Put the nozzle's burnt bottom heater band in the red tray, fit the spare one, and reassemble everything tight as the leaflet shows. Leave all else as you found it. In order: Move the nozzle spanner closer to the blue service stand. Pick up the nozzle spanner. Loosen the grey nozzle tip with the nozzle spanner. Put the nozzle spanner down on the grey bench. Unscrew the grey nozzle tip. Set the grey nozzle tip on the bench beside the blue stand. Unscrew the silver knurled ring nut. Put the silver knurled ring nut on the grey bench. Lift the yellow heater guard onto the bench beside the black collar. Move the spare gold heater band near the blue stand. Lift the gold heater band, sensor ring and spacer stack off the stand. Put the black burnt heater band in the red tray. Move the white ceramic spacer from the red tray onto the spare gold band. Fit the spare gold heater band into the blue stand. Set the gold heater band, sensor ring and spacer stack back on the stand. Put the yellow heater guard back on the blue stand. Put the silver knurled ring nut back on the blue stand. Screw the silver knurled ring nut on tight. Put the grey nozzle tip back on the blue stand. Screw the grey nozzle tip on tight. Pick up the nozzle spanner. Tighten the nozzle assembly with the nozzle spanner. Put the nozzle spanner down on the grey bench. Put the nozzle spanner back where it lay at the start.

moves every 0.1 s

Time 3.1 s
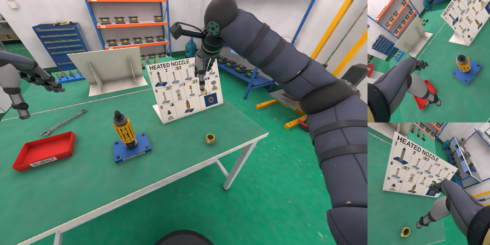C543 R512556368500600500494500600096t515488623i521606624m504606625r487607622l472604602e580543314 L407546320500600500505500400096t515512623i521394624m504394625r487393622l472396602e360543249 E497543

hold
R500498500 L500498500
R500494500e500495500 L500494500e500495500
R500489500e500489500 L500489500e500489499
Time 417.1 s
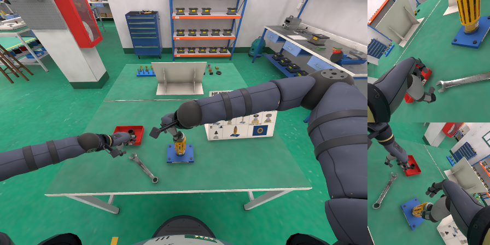C548 R482611330500600500440500580048t515516624i524578626m506578625r490540566l479539560e577545313 L425651337501600503454503411029t515484612i516423611m507456573r490459565l479461559e363568261 E500548

R491501488500480500500 L493533501500499500500t501492499i501508497m500500497r500500497l500500497
R490500487500480500500e500496499 L495522501t500503498i499496500m500500501r500500501l500500501
R490500487500481500500e498496500 L497511501l500500502
R490499487500481500500e500495500 L499503500l500500502
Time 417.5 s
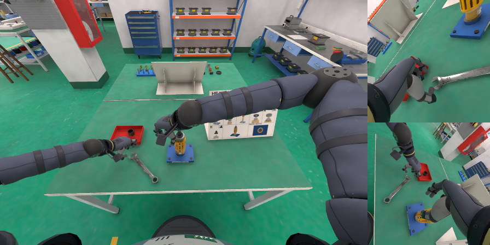C548 R478611325500600500419500559048t515516624i524578626m506578625r490540566l479539560e577544313 L423659338501600503455503411031t515485610i515421610m507456573r490460566l479461559e365572263 E500548

R491499488500481501500e498496500 L500499500501500500500
R491500488500480501500
R490500488499480500500
R490500487499480500500
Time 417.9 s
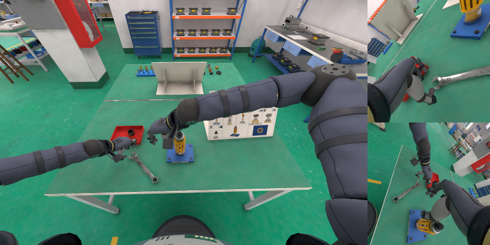C548 R474611320500600500406500533048t515516624i524578626m506578625r490540566l479539560e575542313 L423659338502600503455504411033t515486610i515420610m507456574r490459566l479461559e364572263 E500548

R490500488500481500500
R490500488500481500500
R490500487500480500500
R490500487500480500500
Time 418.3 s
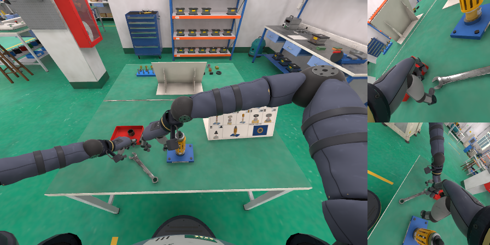C548 R470611314500600500400500505048t515516624i524578626m506578625r490540566l479539560e572543314 L423659338502600503455504411033t515486610i515420610m507456574r490459566l479461559e364572263 E500548

R491500488500480500500
R490500488500480500500
R490500488500480500500
R490500487500481501500
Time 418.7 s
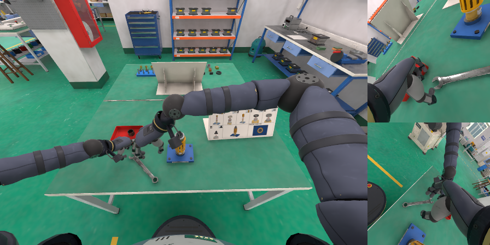C548 R465611309500600500403500476048t515516624i524578626m506578625r490540566l479539560e567549316 L423659338502600503455504411033t515486610i515420610m507456574r490459566l479461559e364572263 E500548

R491502488500481501500e484513503
R491505488500480500500
R493515491500481500500
R495527493500481500500
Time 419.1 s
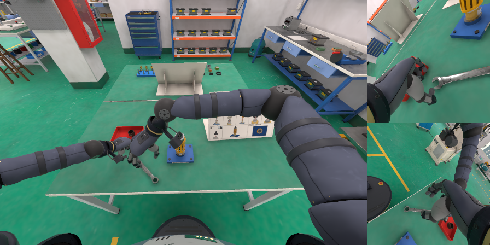C548 R462617305500600500414500450048t515516624i524578626m506578625r490540566l479539560e560557317 L423660338502600503455504411033t515486610i515420610m507456574r490459566l479461559e365573263 E500548

R497539497500482500500
R499549499500482500500e484535497
R500555499500482500500e483536495
R500555499500483500500e481535493
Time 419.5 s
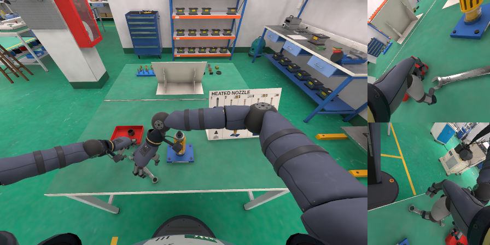C548 R461636304500600499430499428048t515516624i524578626m506578625r490540566l479539560e553570315 L423659338502600503455504411033t515486610i515420610m507456574r490459566l479461559e364572263 E500548

R500552500500484500500e480532491
R500548500501485500500e481528490
R500536500501489500500e485525490
R500525500501492500500e491523490
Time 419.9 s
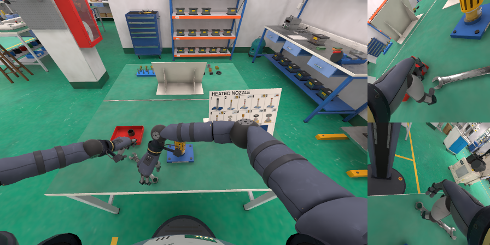C548 R461655304500600499445499416048t515516624i524578626m506578625r490540566l479539560e545583311 L423659338502600503455504411033t515486610i515420610m507456574r490459566l479461559e365572263 E500548

R500513500
hold
R501499500500500500500
hold
hold
R500500500
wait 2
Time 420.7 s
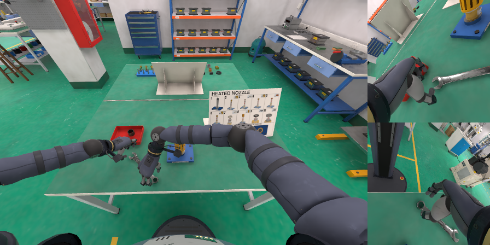C548 R461657304500600500447500415048t515516624i524578626m506578625r490540566l479539560e544587310 L423659338502600503455504411033t515486610i515420610m507456574r490459566l479461559e364572263 E500548

R499509499e498510495 L500511500
R499518499e497519490 L500522501
R500519500e497519490 L501524501
R500514501e498513493 L500519501
